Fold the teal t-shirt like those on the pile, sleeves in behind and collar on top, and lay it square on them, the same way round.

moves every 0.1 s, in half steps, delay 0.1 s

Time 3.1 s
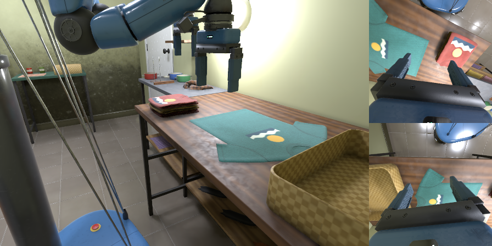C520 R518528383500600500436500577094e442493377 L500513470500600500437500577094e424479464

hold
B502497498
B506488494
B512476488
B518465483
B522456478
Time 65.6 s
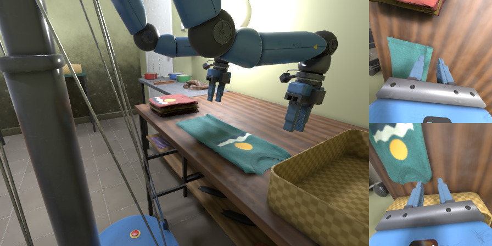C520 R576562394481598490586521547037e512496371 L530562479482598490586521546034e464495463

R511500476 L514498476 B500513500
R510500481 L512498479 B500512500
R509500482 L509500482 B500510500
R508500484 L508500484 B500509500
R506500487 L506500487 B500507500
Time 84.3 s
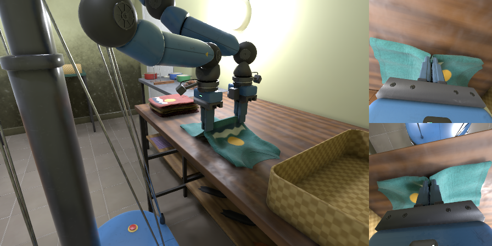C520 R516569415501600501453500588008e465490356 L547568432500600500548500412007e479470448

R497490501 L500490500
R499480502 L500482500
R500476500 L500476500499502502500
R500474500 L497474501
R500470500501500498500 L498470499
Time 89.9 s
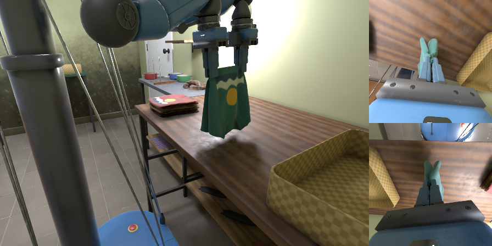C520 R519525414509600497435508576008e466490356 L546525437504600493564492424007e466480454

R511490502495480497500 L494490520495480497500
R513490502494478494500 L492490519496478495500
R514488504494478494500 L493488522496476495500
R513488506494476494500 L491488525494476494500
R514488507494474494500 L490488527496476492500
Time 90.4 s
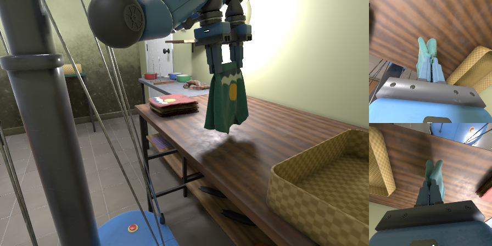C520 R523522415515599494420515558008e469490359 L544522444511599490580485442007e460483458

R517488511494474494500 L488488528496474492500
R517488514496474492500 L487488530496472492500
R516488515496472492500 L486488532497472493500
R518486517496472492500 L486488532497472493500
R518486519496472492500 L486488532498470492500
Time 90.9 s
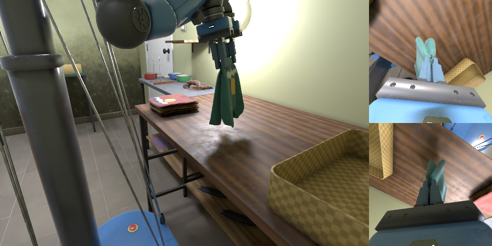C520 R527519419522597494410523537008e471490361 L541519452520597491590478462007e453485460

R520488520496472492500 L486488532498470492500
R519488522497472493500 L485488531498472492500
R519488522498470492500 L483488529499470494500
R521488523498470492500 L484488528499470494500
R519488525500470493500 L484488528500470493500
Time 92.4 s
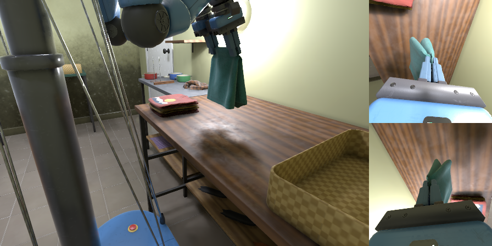C520 R542511440535593514414538467008e479490372 L529511473535593514586462534007e436490462

R507496514499488497500 L493496510501488498500
R506496513501490498500 L494496508500490500500
R506496513501492498500 L494496508500492500500
R504498512500492500500 L497498508500492500500
R503498509500494500500 L498498506500492500500
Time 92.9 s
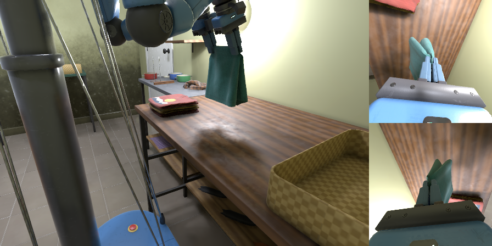C520 R544510444534592518418539457008e481490375 L527510476534592518582461543007e435490462

hold
hold
hold
hold
hold
L499500502
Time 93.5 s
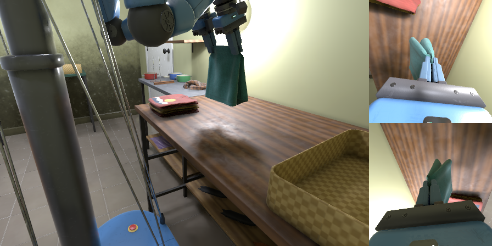C520 R544510445534592519419539457008e481490375 L527510476534592519581461544007e435490462

hold
hold
hold
hold
hold
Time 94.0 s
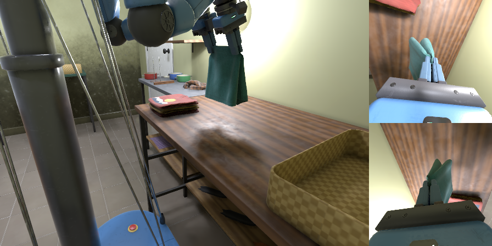C520 R544510445534592519419539457008e481490375 L527510476534592519581461544007e435490462

hold
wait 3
B500501500
B498505500
R499500502498498499500 B496511500
B493518500
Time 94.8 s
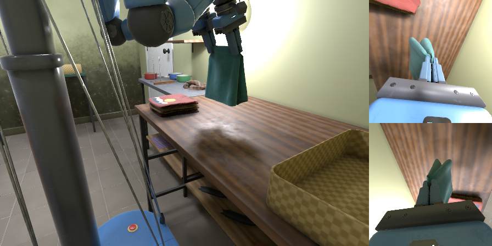C520 R544510445534592519419539457008e480490376 L527510477534592519581462544007e434490462

L493498503499500497500 B491525500
B489531500
B487536500
B486539500
B485542500
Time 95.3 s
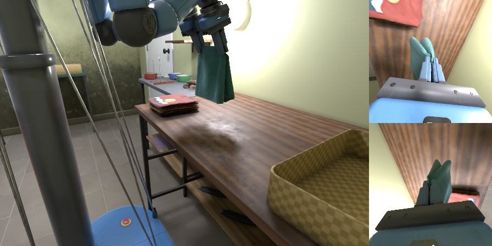C520 R532510456535592519419539456008e469490386 L515510487534592519581461544007e422490473

B484545500
R500498500 B483546500
B484546500
B484545500
B484544500
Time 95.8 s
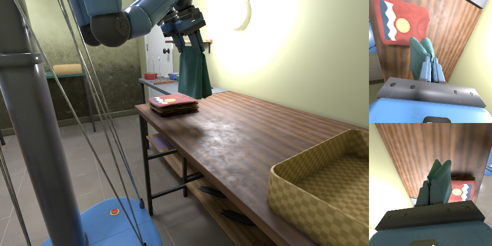C520 R512510474535592518419539456008e449490404 L495510505534592519581461544007e402490490

B485541500
B487537500
B489531500
B490526500
L504500498 B492521500
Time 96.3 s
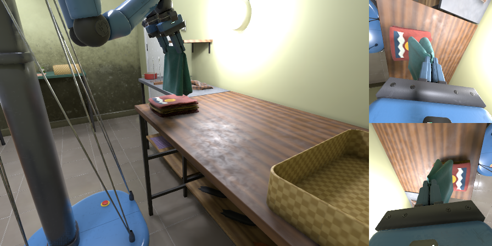C520 R493510491535592518419539456008e429490422 L476510522535592519581461544007e383490508

B495514500
B498507500
hold
R505502496502500501500
hold
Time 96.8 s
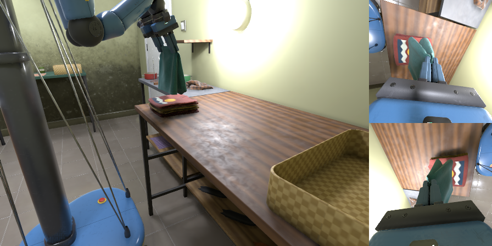C520 R489510494535592518419539456008e426490424 L472510525535592519581461544007e380490511

hold
hold
hold
hold
hold
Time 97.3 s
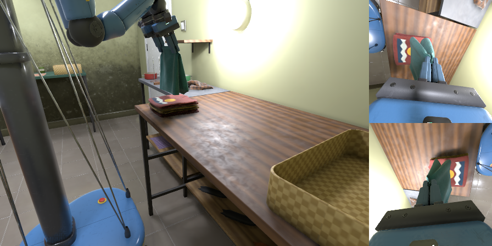C520 R489510494535592519419539456008e426490424 L472510525534592519581461544007e380490511

hold
hold
hold
hold
hold
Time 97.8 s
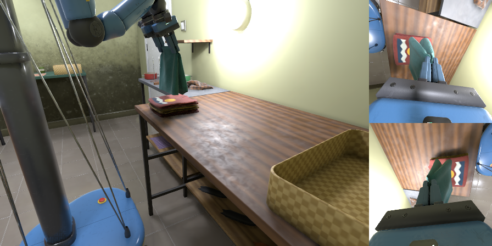C520 R489510494534592519419539456008e426490424 L472510525534592519581461544007e380490511

hold
hold
hold
hold
hold
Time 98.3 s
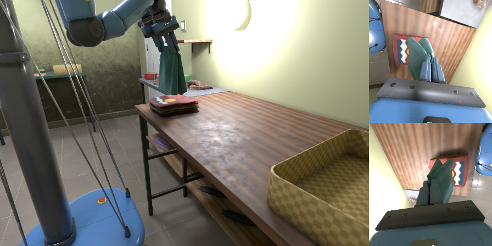C520 R489510494535592519419539456008e426490424 L472510525534592519581461544007e380490511

hold
hold
R507498504 L507500504
R514498507 L514500507
R519500508 L518500509
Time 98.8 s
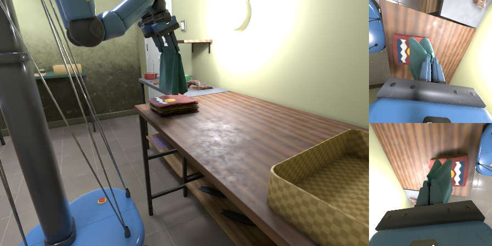C520 R489510494535592519419539456008e427490425 L473510525535592519581461544007e380490511

R518502509 L518500509
R519500510 L519500510
R519498510 L519500510
R519498510 L519498510
R519500510 L519498510
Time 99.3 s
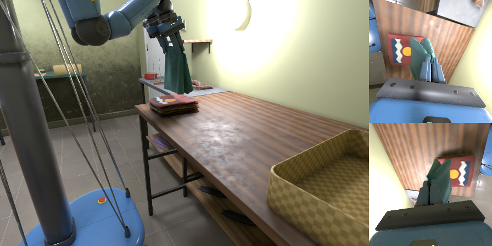C520 R495510497534592519419539456008e430489428 L478510528534592519581461544007e385489511

R519502510 L519500510
R521500512 L521500512
R523500513 L521500512
R521500512 L521500512
R521500512 L521500512
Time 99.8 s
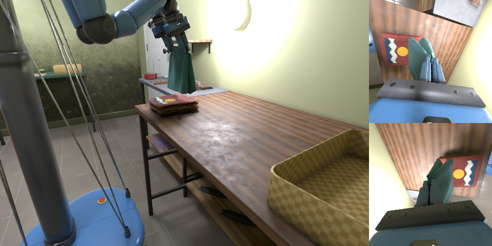C520 R501510500534592519419539456008e434488433 L484510531534592519581461544007e391488512

R521500509 L519502510
R519500510 L519502510
R521502512 L521500512
R521504512 L521504512
R521506512 L521506512
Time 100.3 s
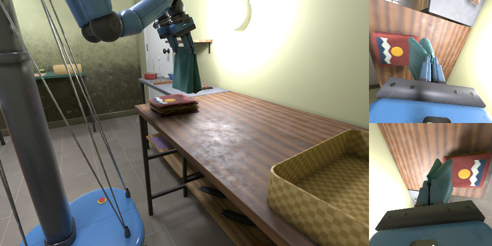C520 R507511504534592519419539456008e439486437 L490511535534592519581461544007e397486514

R521510512499500497500 L521510512499500497500
R521514512 L523514513
R519516510502500497500 L519516510502500497500
R518518509 L516516508
R511518505502500497500 L510518507502500497500
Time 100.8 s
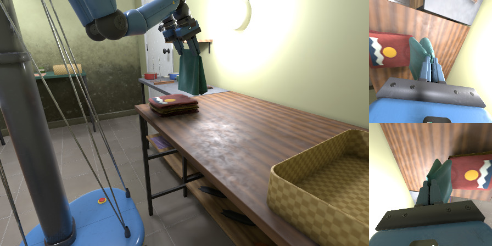C520 R513515507536591519420541457008e441485439 L496515538536591519580459543007e400485515

R506516502 L505518503
R495518497502500497500 L497518498502500494500
R487518494503500492500 L487518494503500492500
R479518488504500491500 L479518488504498493500
R471518486504500493500 L472516484504498493500
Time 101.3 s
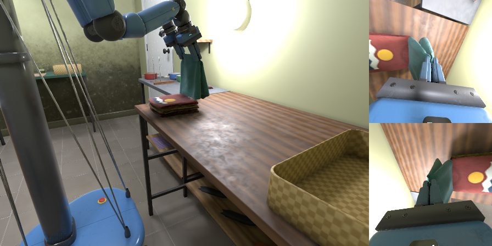C520 R514520507540589521421545457008e439486437 L497520538540589521579455542007e396486514

R468520483506500492500 L468518483504500491500
R469520482504500491500 L468520483505500489500
R471522483504500491500 L471522483504500491500
R471524486506500492500 L472524484504500491500
R471524486506500492500 L472526484506500492500
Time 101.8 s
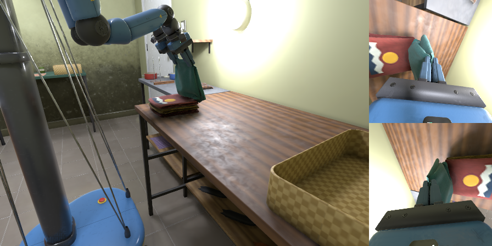C520 R505526502547585524425553459008e429490427 L488526534546585525575447541007e383490512

R471524486505498489500 L471526486507500490500
R472526484505500489500 L471526486505500489500
R471528483507500490500 L471526483505500489500
R469528485507500490500 L471526483505500489500
R472526484506500492500 L472526484504500491500
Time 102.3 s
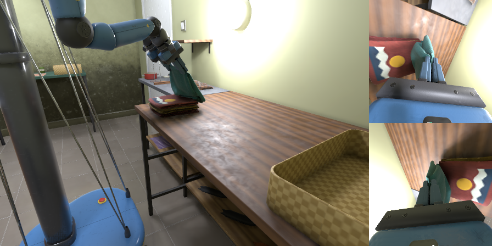C520 R497533498554579529431562462008e420491416 L480533530554579529569439538007e369491510

R474526485504500491500 L473526487506500492500
R476528486504500491500 L476526486506500492500
R474526488506500492500 L476528486504500491500
R476526486504500493500 L474528488504500491500
R477526487503500492500 L476526489506500492500
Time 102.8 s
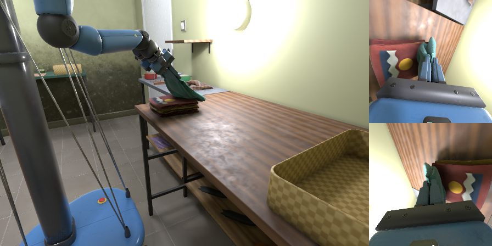C520 R490541494561572533436569466007e414490406 L473541525561573532564431535007e358490511

R476526489503500492500 L477524487504500493500
R477526487504500493500 L477524487503500492500
R479524488504498493500 L479524488503500492500
R481522490504498493500 L481524490503500495500
R482522491503500495500 L482522491503500495500
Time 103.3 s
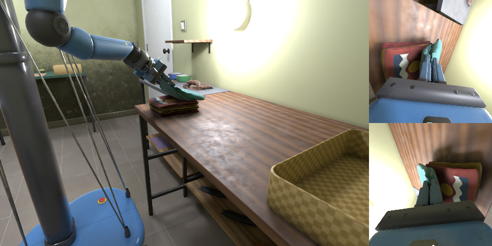C520 R483548491566567535442575468007e412489400 L467548522566567535558425532007e351489512

R482520491503500495500 L482520491503500495500
R484518492503500495500 L484518492502500494500
R485518490501500496500 L486518493502502494500
R486516493502500497500 L486516493
R487516494502500497500 L487514491502500497500
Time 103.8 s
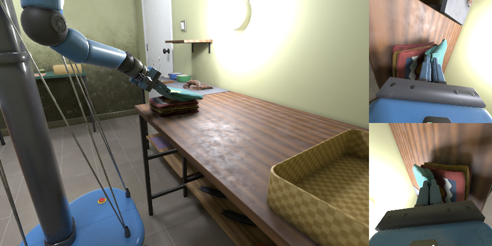C520 R478554488569562537446578470007e413488396 L461554519569562536555422529007e348488515

R489514495502500497500 L487514494
R490514493 L489514495502500497500
R490514493501500498500 L492512494502500497500
R490512493501500496500 L491512496
R492512494 L491512496501500498500
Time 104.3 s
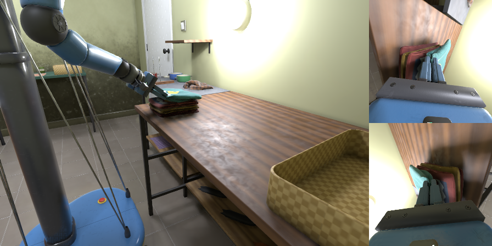C520 R475558486571560538448580472007e414488395 L458558518571560538552420528007e348488516

R492510497501500498500 L491510496502500497500
R492508497 L492510494
R493508496501500498500 L493508496
R493508496 L495508497501500498500
R495508497 L495508497
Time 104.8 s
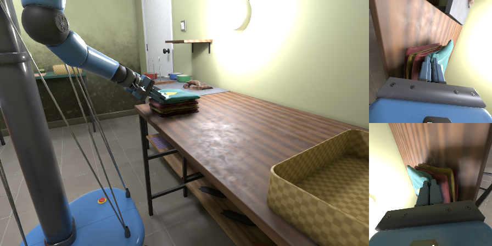C520 R473561485572558539449582472008e415488394 L456561517572558538551419527007e348488517

R495506497 L495504497
R496502499501500498500 L497502498
hold
R500500500
hold
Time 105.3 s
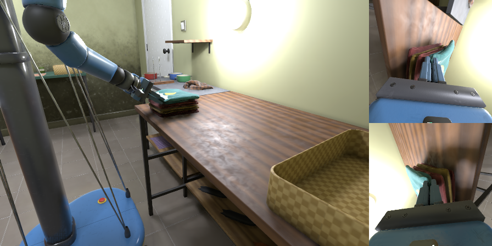C520 R472562485572557539450582473008e415488394 L456562516572558539551418527007e348488517

hold
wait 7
R499500497 L498502499501500498500
R498502496 L498502496
R494504494 L496502495501498498500
R496504492501500498500 L494504494
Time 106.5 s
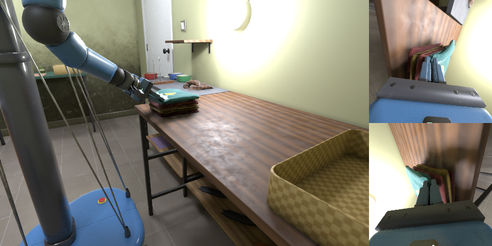C520 R472562484572557539450582473008e415488394 L455562516572557539550418527007e348488518

R496504492 L496504492501500498500
R494504494 L496504492
R498502496
hold
hold
hold
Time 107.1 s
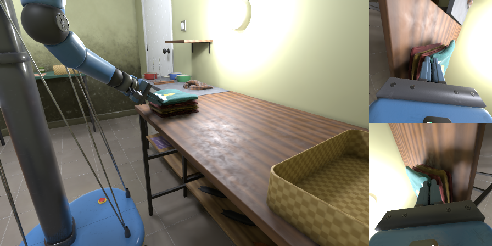C520 R471563483573556539450583473008e415488393 L454563514573556540549417527007e349488518

L500500500
hold
R501500498
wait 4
R501500498500500500521 L500500500501500498521
hold
hold
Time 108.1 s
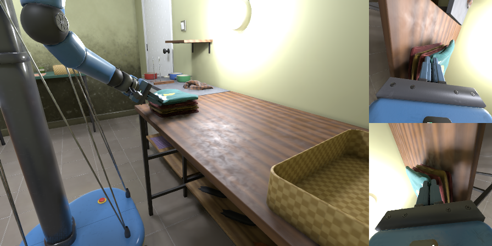C520 R471563483573556539450583473008e415488393 L454563514573555540549417526007e349488518

hold
hold
L500506500499500502500
hold
L502504501
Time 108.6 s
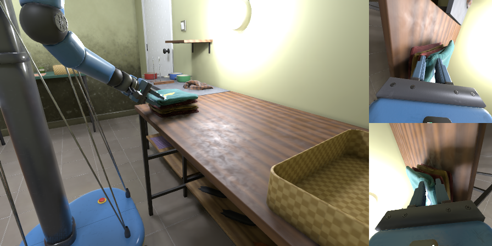C520 R471562483573556540451583473027e415488393 L454563514573555540548417526027e349488518

hold
hold
hold
hold
hold
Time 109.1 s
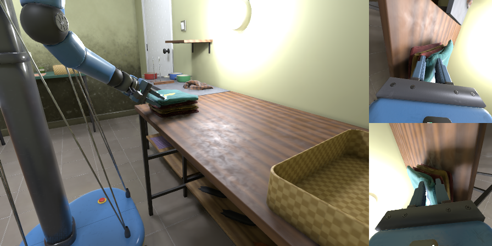C520 R471563483573556540451583473028e415488393 L454563514573555540548417526027e349488518

R492506497 L494504498499502502500
R487508494 L489506495498502503503
R483506493 L486504493
R482504491498500503503 L484500492499500502500
R482500491 L482496491498500503500
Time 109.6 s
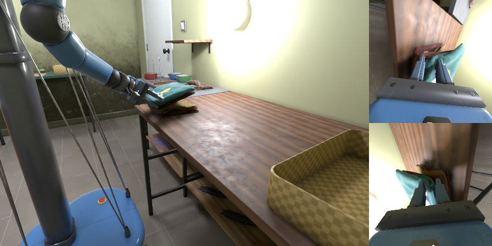C520 R468563481573557539450582473028e416487391 L451563513573557539550418527030e348488520

R482498491498500503500 L482494491499500504497
R482498491498500506500 L484494492498500506500
R484496492497500508500 L487492491497500505496
R486492493496500507500 L487492491497500505509
R487490494496500507500 L488490492496500507500
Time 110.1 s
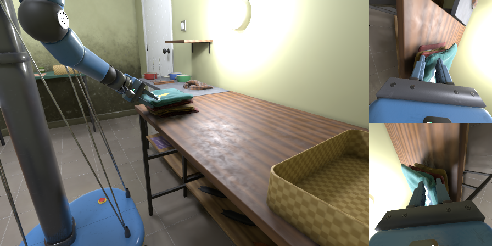C520 R464562479570561537446579471030e418486387 L447562510570561537554421529026e345487523

R491486496496500509500 L491486496493500510500
R493482496494500513500 L492482497494500513500
R493478496494500513500 L494480498494500513500
R495476497494500513500 L495478497494500513500
R497480498492500512500 L497478498494500513500
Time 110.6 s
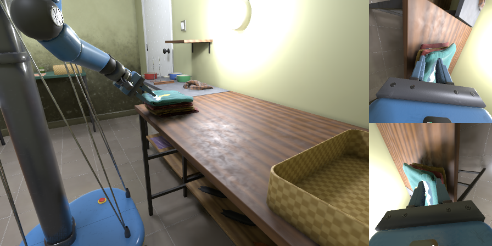C520 R462557478563569534439572467030e416485385 L445557509563570534562428533029e342486524

R497482501493500510500 L497482498493500510500
L498490499497500505500
R500496500499500502500
R500500500
hold
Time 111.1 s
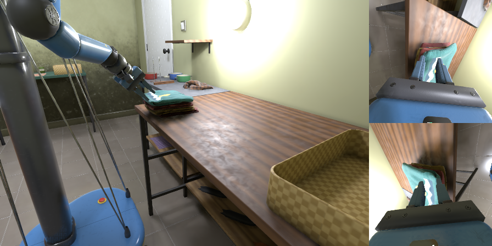C520 R461554477559574531435567464030e415485384 L444554509559575531566433535029e341486523

hold
hold
hold
L501500498
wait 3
R497504498499500504497 L497504498498500503497
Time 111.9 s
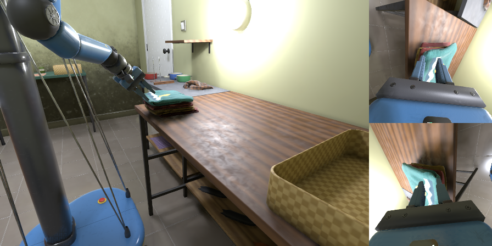C520 R461554478559574531435567464030e415485384 L444554509559575531566433535029e341486523

R492508494497500508493 L492510494496500507494
R490512493496500507500 L490512493496500507500
R490514493494500508494 L491514492496500509489
R490516493495500511500 L491516492495500511500
R490518493495500511495 L491518492492500512495
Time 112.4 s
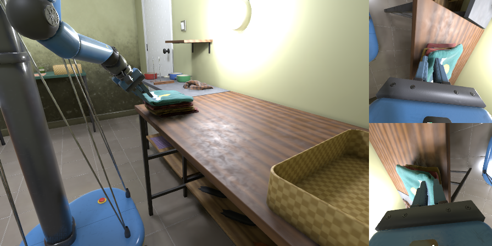C520 R459557476553579529430561462019e414485384 L442557507553580529570439538018e342486522

R493520493494500513500 L491520492494500513500
R493520493493500514495 L493520493494498513496
R494522494491500513500 L494522494494498513500
R497522498492500512500 L496524495493500514500
R498522499494500513500 L501522496491500513500
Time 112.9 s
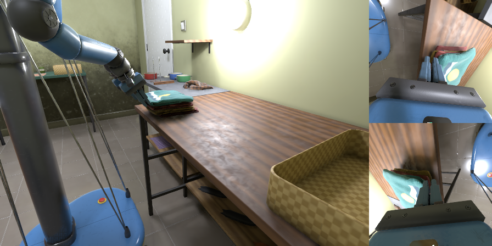C520 R457563474543587523423549459008e412486387 L440563505543587524577451542008e344487520

R501524498494500513500 L502522497492500512500
R503524499494500513500 L504524498495500511500
R502522501495500511503 L504524498495500511503
R502520501495500511503 L504522501493500510503
R503522499493500510492 L506520502493500510492
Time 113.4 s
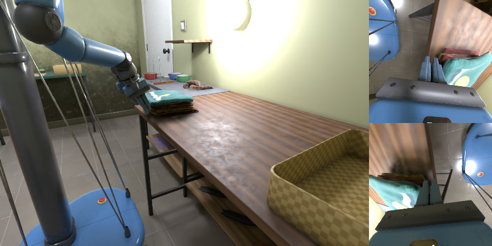C520 R457570474533593518418537456008e411487393 L441570504533593518582463544008e349489516

R506520502494500508500 L504520501495500511500
R506518502494500508500 L506518502496500509500
R506516502496500507500 L506516502496500507500
R503514502497500505500 L506512502497500505500
L504506501
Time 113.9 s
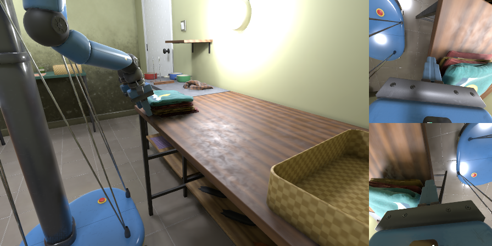C520 R459575475525596513416528454000e412489400 L443575505525596513584472546000e356490513

R500500500
hold
R500500500
hold
hold
hold
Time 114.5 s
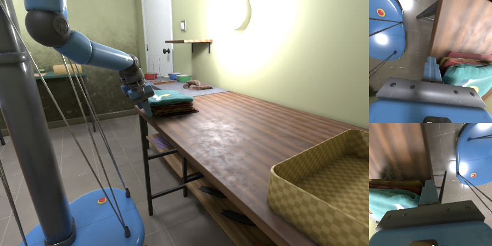C520 R459576475525596513415528454000e412489400 L443576505524596513584472546000e356490513

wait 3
R502500501 L502500501
R503500502 L503500502
R505500503 L505500503
R505500503 L505500503
R505500503 L505500503
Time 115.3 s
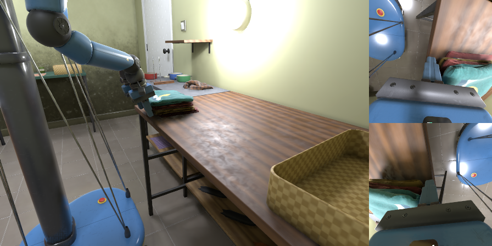C520 R460576475525596513415528454000e413489401 L444576505524596513584472546000e357490512

R507498504 L505500503
R507498504 L505498503
R508500506 L505498503
R508500506 L507500504
R508498506 L506502506
